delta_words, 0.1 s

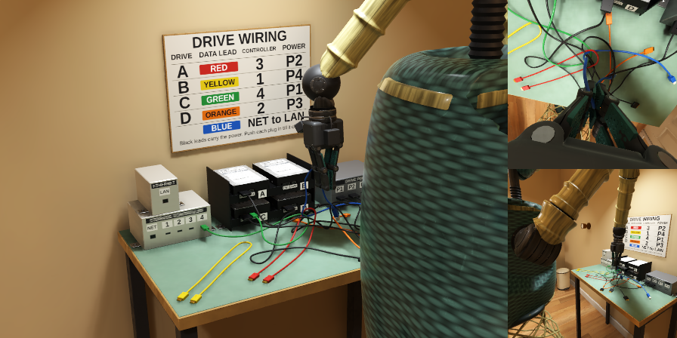R 153 465 1355, 4 100 -7, 92 0 40, 3. Base. Camera 619, -1 30 95, 100 3 0

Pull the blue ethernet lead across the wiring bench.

R left 17 up 5 near 30 tipaway 0 close 3 B500500500
